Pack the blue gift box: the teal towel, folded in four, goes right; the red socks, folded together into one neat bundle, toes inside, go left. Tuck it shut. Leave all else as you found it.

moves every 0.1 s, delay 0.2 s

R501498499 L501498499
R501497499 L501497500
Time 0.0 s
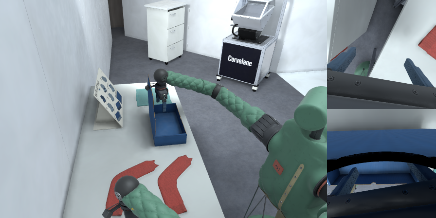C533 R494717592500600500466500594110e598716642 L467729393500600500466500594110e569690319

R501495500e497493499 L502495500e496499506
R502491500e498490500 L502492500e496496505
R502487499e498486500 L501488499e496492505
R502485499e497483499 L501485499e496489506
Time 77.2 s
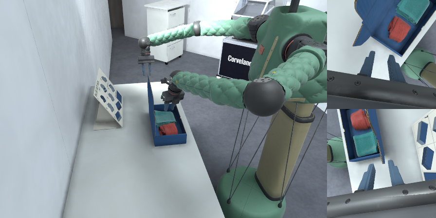C533 R471684640507588453401501486030e569631741 L502684530484594531592503540030e579596413

L470503486510520502500e494523504
L477504490505510501500
L485500493501503501500
L495498497
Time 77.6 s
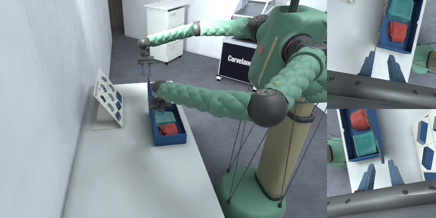C533 R470685639507588453401501486030e569632741 L489685524494588546599500514030e579604412

hold
hold
L501499498
hold
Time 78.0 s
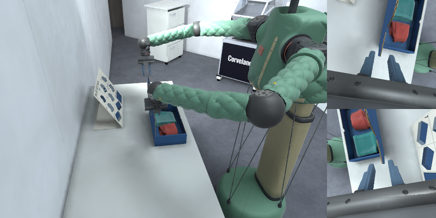C533 R471685640507588453401501486030e569632742 L487685524493588546599500514030e579604412

hold
L500499500
hold
hold
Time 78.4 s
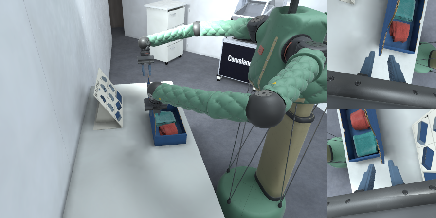C533 R470685639507588453401501486030e569632742 L487685524493588546599500514030e579604412

hold
hold
R502506495 L501506503
R503516490500500501500e491508490 L500515507
R503526485e490512488 L500524512
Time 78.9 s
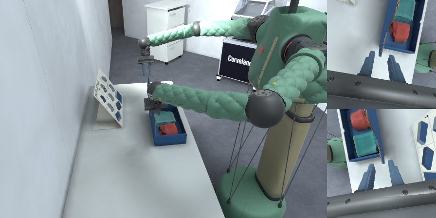C533 R471686639507588453401501486030e568632741 L487686524493588546599500514030e578605413

R504530482e489515486 L499528515
R504525484 L499524512
R502515490500500500470 L500515508500500500470
R503507494 L503507504
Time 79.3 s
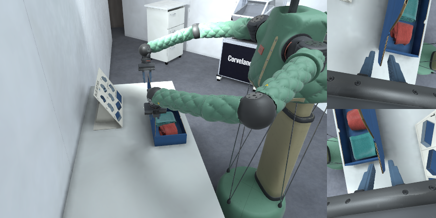C533 R471698633507588453401500486030e567636738 L485697530493588546599500514030e573609417

L503501501500500501500
R502498499 L502499499
hold
hold
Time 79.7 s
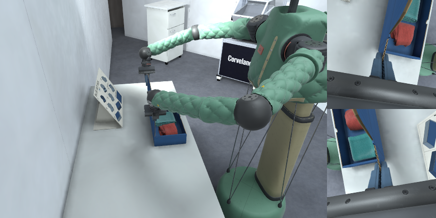C533 R472700631507588453401500486002e566638738 L486700531493588546599500514002e573611418

R501499499500502500500 L501500499500499500500
R503498499500507500500 L502500500500493500500
R506498499500513501500 L505500500500486500500
R508498498500522501500 L508500502500478501500e500494500
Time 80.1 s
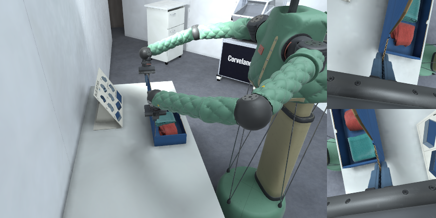C533 R472700632505588453400500490002e567638738 L486700531492589546598500517002e573610418

R510498498500528500500 L509500503500472501500e498491501
R510498497500530500500e508500507 L510500504500469500500e500505500
R510500496500532499500e506500505 L509500505500468499500e503528499
R509498494500533499500 L508500506501467500500e504546502
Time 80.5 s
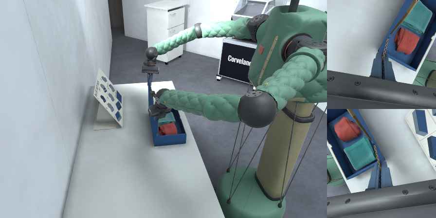C533 R476700631486588454404499527002e574636744 L489700533475588540585501552002e575608415

R510500493500535499500 L508501507500465500500e500546506
R509499492500536500500 L507500508500463500500
R508499491500536500500 L505500510500463500500
R507499491500536500500 L505500511500464501500
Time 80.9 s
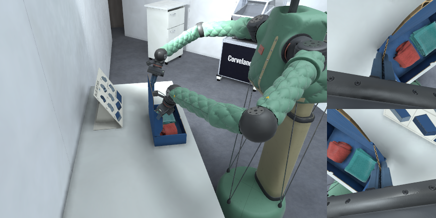C533 R479700629466588467429500571002e576636746 L492699535459588523549500587002e577623416

R507500491499534501500 L505501511500466502500e478519527
R508500491499532502500 L506501510501468504500e480520527
R510500491498529504500 L507502509501471505500e482520526
R513502494498523508500 L511504507500477509500
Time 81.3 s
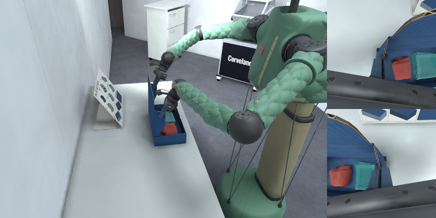C533 R481700626453587484468500595003e574640742 L494700539451587502505501600002e571629423

R517504497497515512500 L516506506500485513500
R522508500496508517500 L522510505499491518500
R526512502496503521500 L526514504498496521500e504525506
R528516503497501524500 L528518503497499524500e506527506
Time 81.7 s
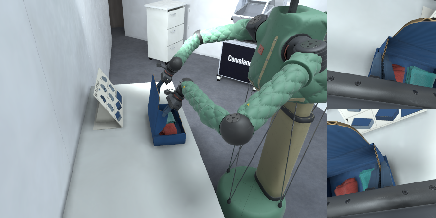C533 R488703624435576496497503600002e576649741 L500702543437576486476498597002e567640431

R527519503497501525500 L527521502496500525500e507531508
R525522503496501527500 L526524502496499527500e506535512
R522523502496500526500 L522526501496499526500e505535515
R518522502497500523500 L519525501497499524500e505533516
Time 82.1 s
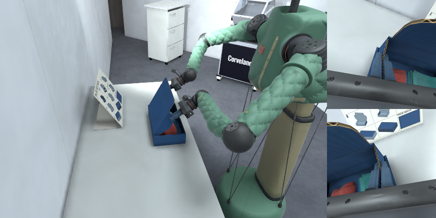C533 R499710626414551494497507600002e586656744 L510709544416551483477494597002e570649432

R515521501497500520500 L516523501497499521500e504529515
R511515500498500515500 L512517500498499515500e501520514
R507509500498500510500 L508511500499499510500
R504503500499500505500 L505506499500500506500
